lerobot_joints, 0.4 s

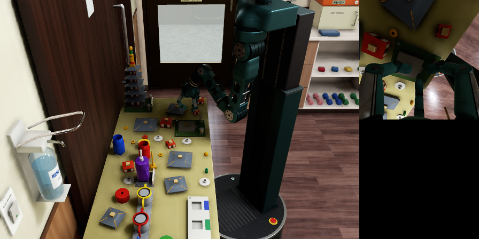R joints 79 -1 128 26 -96 147, 183 -294 817, -1 2 -100, -81 59 2, 33, tips 0 -25 136, 21 12 136, -21 12 136. Torso joints 625. Base. Camera 951 1019 1808, -39 -72 -57, -88 48 -1
{"j1.pos": 79.2, "j2.pos": -0.6, "j3.pos": 127.9, "j4.pos": 25.7, "j5.pos": -96.2, "j6.pos": 147.2, "grip.pos": 22, "thumb_x.pos": 0.0, "thumb_y.pos": -25.2, "thumb_z.pos": 136.5, "index_x.pos": 21.2, "index_y.pos": 12.2, "index_z.pos": 136.4, "middle_x.pos": -20.8, "middle_y.pos": 12.0, "middle_z.pos": 136.2, "t1.pos": 625.5, "forward.pos": 0.0, "left.pos": 0.0, "turn_left.pos": 0.0}

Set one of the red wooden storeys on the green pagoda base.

{"j1.pos": 67.3, "j2.pos": 9.9, "j3.pos": 115.7, "j4.pos": 25.1, "j5.pos": -93.6, "j6.pos": 147.8, "grip.pos": 22, "thumb_x.pos": 0.0, "thumb_y.pos": -25.5, "thumb_z.pos": 136.4, "index_x.pos": 20.9, "index_y.pos": 12.5, "index_z.pos": 135.9, "middle_x.pos": -20.5, "middle_y.pos": 12.4, "middle_z.pos": 136.2, "t1.pos": 625.5, "forward.pos": 0.0, "left.pos": 0.0, "turn_left.pos": 0.0}
